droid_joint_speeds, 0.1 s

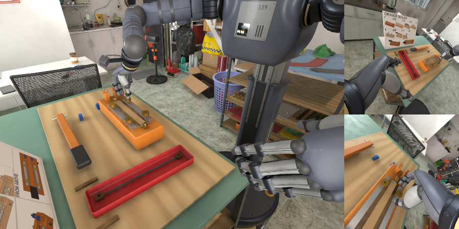R joints 82 42 -96 103 61 -111 146, 508 -271 118, 0 0 -100, 8 -100 0, 42, tips 15 18 124, 23 75 125, 6 75 126, -10 40 66, -22 39 59. L joints 34 50 -7 87 102 -89 20, 517 297 255, -36 -74 -57, -93 31 18, 96, tips 15 12 123, 21 -106 124, 4 -106 125, -13 -107 122, -28 -104 102. Torso joints 729. Base. Camera 766 371 441, -51 -67 -54, -78 63 -3

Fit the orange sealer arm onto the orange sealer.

[0.14, -0.09, -0.19, -0.36, -0.49, 0.86, -1.39, 0.56, 0.000, 0.000, 0.000, 0.000, 0.000, 0.000, 0.000, 0.000, 0.000, 0.000, 0.000, 0.000, 0.000, 0.000, 0.000, -0.02, -0.01, 0.00, 0.00, -0.01, 0.01, -0.02, 0.00, 0.000, 0.000, 0.000, 0.000, 0.000, 0.000, 0.000, 0.000, 0.000, 0.000, 0.000, 0.000, 0.000, 0.000, 0.000, 0.011, 0.000, 0.000, 0.00]
